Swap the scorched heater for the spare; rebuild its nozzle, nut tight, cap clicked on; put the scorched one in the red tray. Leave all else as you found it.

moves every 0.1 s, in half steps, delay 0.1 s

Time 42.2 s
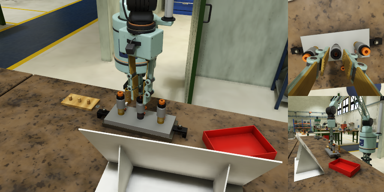C533 R499619438500600500425500567038e493450521

R500500500500582500500
R500500500500582500500
R500500500500582500500
R500500500500584500500
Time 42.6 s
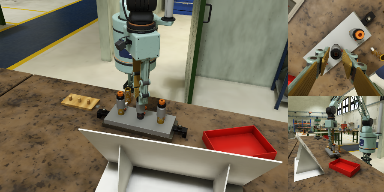C533 R499619438500600500477500597038e493450521

R500500500500584500500
R500500500500582500500
R500500500500582500500
R500500500500582500500
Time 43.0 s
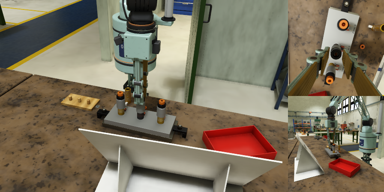C533 R499619438500600500537500593038e493450521

R500500500500582500500
R500500500500582500500
R500500500500582500500
R500500500500582500500
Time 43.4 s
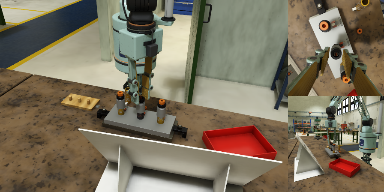C533 R499619438500600500584500555038e493450521

R500500500500582500500
R500500500500584500500
R500500500500584500500
R500500500500582500500
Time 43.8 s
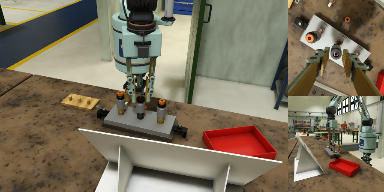C533 R499619438500600500600500497038e493450521

R500500500500582500500
R500500500500582500500
R500500500500582500500
R500500500500582500500
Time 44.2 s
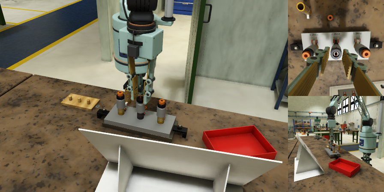C533 R499619438500600500585500447038e493450521

R500500500500582500500
R500500500500582500500
R500500500500584500500
R500500500500584500500
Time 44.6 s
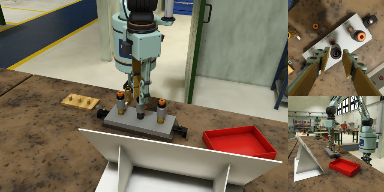C533 R499619438500600500532500405038e493450520

R500500500500582500500
R500500500500578500500
R500500500500564500500
R500500500500548500479
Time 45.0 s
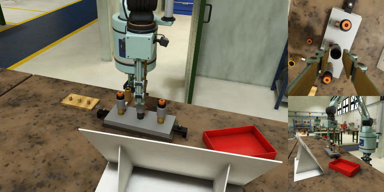C533 R499619438500600500473500404038e493450520

R500500500500526500500
hold
hold
hold
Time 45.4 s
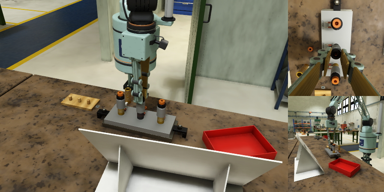C533 R499619438500600500458500409027e493450520

hold
R500500500499466499500
R500500500499432499500
R500500500500416500500
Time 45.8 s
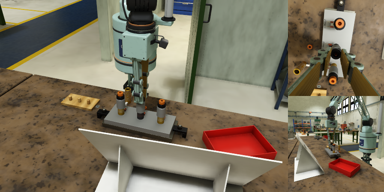C533 R499619438501600500481500402027e493450521

R500500500500414503500
R500500500499414501500
R500500500500416500500
R500500500500416500500
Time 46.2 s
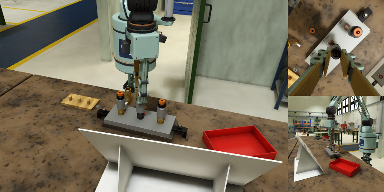C533 R499619438500600500542500409027e493450521

R500500500500416500500
R500500500500416500500
R500500500500416500500
R500500500500416500500
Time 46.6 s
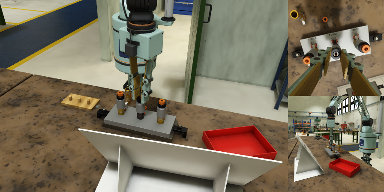C533 R499619438500600500587500451027e493450521

R500500500500416500500
R500500500500416500500
R500500500500416500500
R500500500500416500500
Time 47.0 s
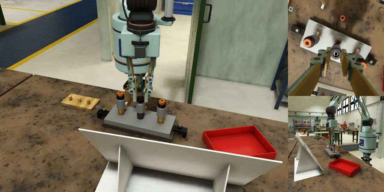C533 R499619438500600500600500503027e493450521

R500500500500416500500
R500500500500416500500
R500500500500416500500
R500500500500416500500
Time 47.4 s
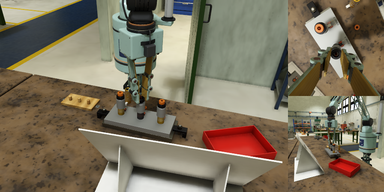C533 R499619438500600500580500560027e493450521

R500500500500416500500
R500500500500416500500
R500500500500416500500
R500500500500416500500
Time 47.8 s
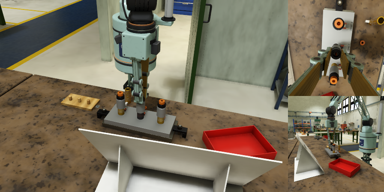C533 R499619438500600500522500598027e493450521

R500500500500416500500
R500500500500416500500
R500500500500418500500
R500500500500434500500
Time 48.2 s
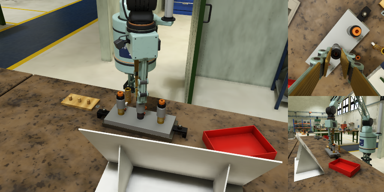C533 R499619438500600500462500592027e493450521

R499500501500452500500
R500496500500474500500
R500494500
R500494500
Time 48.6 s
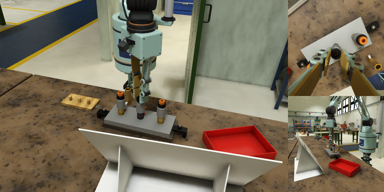C533 R499618438500600500442500581027e493450521

hold
hold
R500480500
R500462500
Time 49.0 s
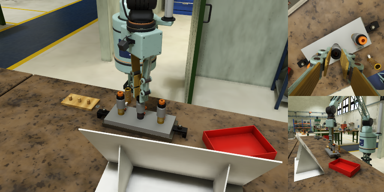C533 R499617438500600500442500581027e493449522

R504452504
R510462510
R524490527
R537518542
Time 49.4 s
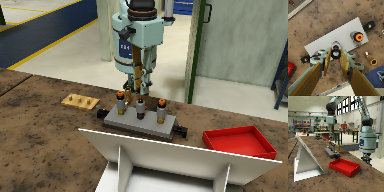C533 R501609441500600500442500581027e494444527

R547554549
R550572555
R549582553
R546584550
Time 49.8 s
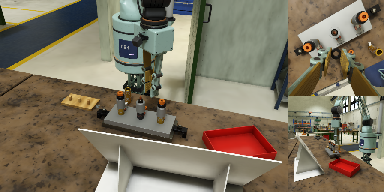C533 R511623452499600500442500582027e501447525

R542588546
R534590539
R524580527
R513566515
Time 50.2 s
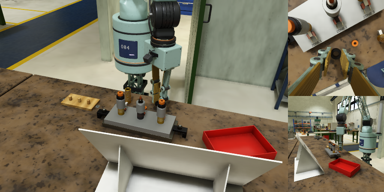C533 R518642460499600500442499581027e508455518

R506546506
R501530501499500499517
R499512501
R500504500
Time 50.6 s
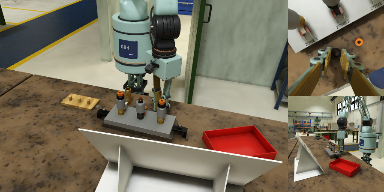C533 R519649460500600500442500581029e509459515

hold
R500500500
hold
hold
hold
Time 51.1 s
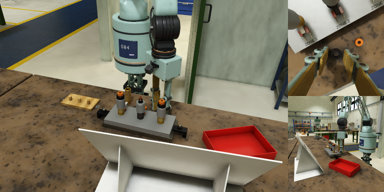C533 R519649460500600500442500581044e509460514

R500480500500500500505
R499458499
R491430492
R481414479
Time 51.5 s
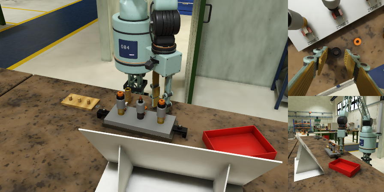C533 R519643460500600500442500581049e508457517

R468406466
R460406455
R451416444
R446426438
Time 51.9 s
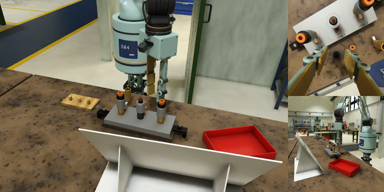C533 R510621451500600499442501581049e500445526

R443440436
R446458441
R458488457
R476518473
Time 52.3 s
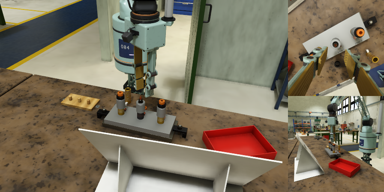C533 R500612440501600501442500581049e493446524

R490548487
R496564496
R499562499
R500542500
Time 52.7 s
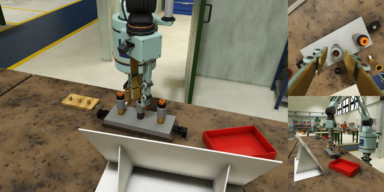C533 R498624438500600501442499581049e493453518

R501520501
hold
hold
R499500499500500500460
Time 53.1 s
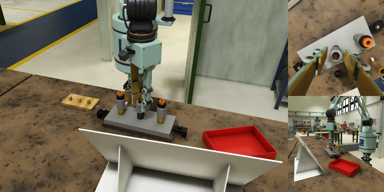C533 R499626438500600500442500581049e493454517

R499500499500500500460
R500500500500500500460
R500500500500500500460
R500500500500500500464
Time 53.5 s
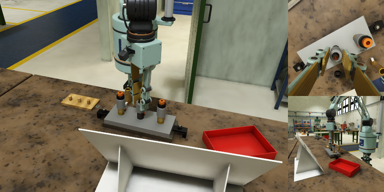C533 R498626438500600500442500581032e493454517

hold
hold
hold
R500482500
R500458500
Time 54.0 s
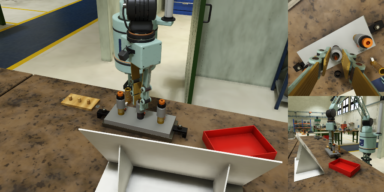C533 R498626438500600500442500581032e493453518

R500428500
R500414500
R500424497
R499446493
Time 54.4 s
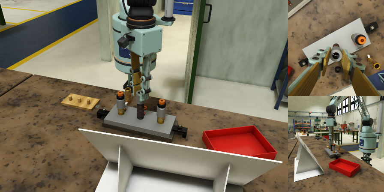C533 R498611438500600499442501581032e493445525

R491480472
R484508451
R477538430
R475558420
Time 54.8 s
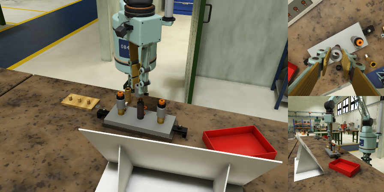C533 R497607433500600500442500581032e492447523

R475576423
R477590432
R482598446
R488600463
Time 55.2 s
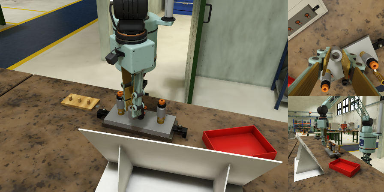C533 R491624416500600503442498581032e488469505

R494588480
R497572492
R500548497
R501532501497500500517
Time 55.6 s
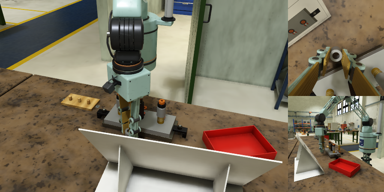C533 R490640412500600502442499581032e488478500

R501514501
hold
R500502500
hold
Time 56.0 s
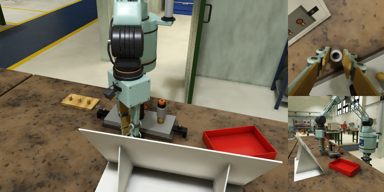C533 R490644412500600500442500581048e488480499

hold
hold
hold
R500480500
R501458501500500500497
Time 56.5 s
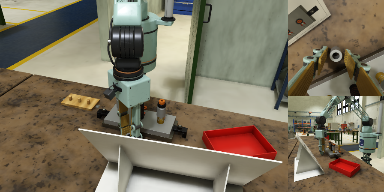C533 R490644412500600500442500581049e488479499

R501428504
R504410510500498500500
R509400525
R513400544501496501500
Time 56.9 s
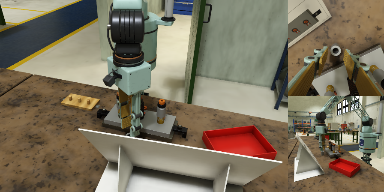C533 R490628414500600499441501581046e488467507

R519416563
R525432577503496500500
R528456586
R528482583
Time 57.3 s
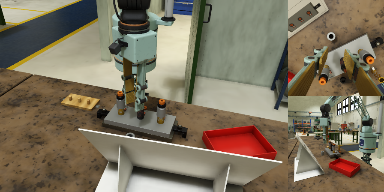C533 R494613425500600498440501580046e490453517

R521514562506498500500
R512540534
R502564510
R499574504
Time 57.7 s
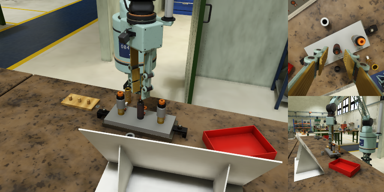C533 R499616438500600499438501579046e493449522

R500564500
R500544500
R500520500
hold
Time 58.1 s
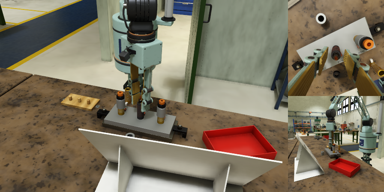C533 R499627438500600501438499579046e493455517

hold
R500500500500500500460
R500500500500500500460
R500500500500500500460
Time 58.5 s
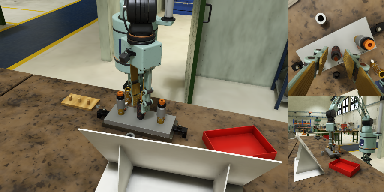C533 R498628438500600500438500579046e493455516

R500500500500500500460
R500500500500500500470
hold
hold
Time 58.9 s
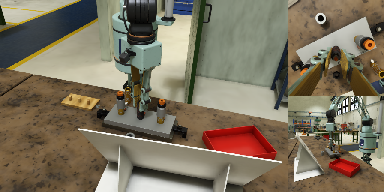C533 R498628438500600500438500579025e493455516

hold
R500482500
R500460500
R500428500
R500408500
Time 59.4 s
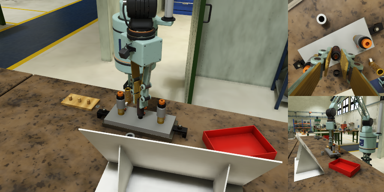C533 R498620438500600500438500579025e493450520

R500400500
R501404501
R508424497
R521448493
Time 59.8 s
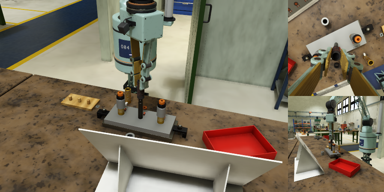C533 R499601438500600499438500579025e493441529

R549474481
R575492472500498500500
R594506466500496500500
R600516463500494500500
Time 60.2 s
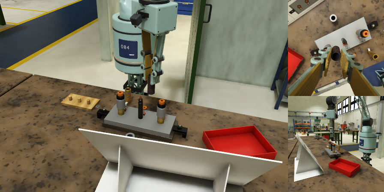C533 R510597434500600501438499578025e497442529

R601522462499492499500
R600526463497492497500
R599528465497494497500
R599530465497494497500
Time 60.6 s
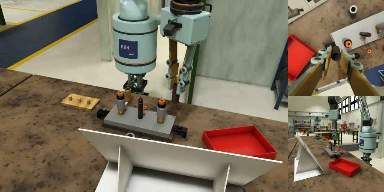C533 R534603425499600502434498575025e513454520

R600532463497494497500
R600532463496492496500
R597534463496492496500
R596538465497494497500
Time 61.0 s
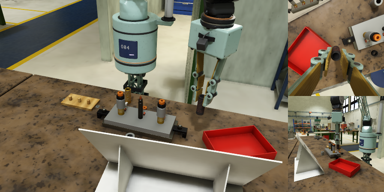C533 R555610418499600502430498571025e525466514

R596540465497494497500
R596542465496494499500
R590544468497494497500
R582544471
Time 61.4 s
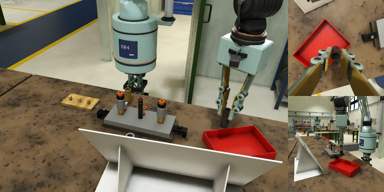C533 R574618411498600502427498568025e537481508

R558540478496498496500
R534530485
R514516494
hold
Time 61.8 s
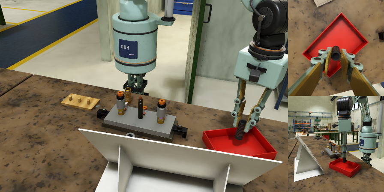C533 R583625407499600500426499568025e542490505

hold
hold
R500516500
R500532500
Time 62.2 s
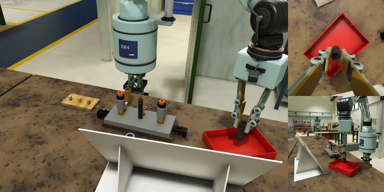C533 R583626407500600500426500568025e542489505

R500546500
R500546500
R500536500
R500526500500500500521
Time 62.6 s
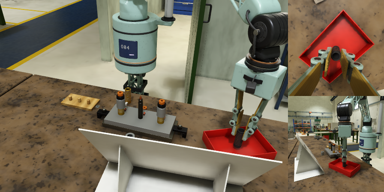C533 R583634407500600500426500568025e543493503

hold
R500502500
hold
hold
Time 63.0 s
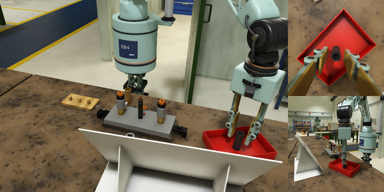C533 R583637407500600500426500568046e543495503

hold
hold
R500482500
R499464501
R493454504
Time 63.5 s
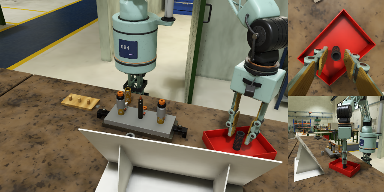C533 R583633408500600500426500568046e543493503

R482462513
R458470529500498500500
R434476547
R416482558500498500500
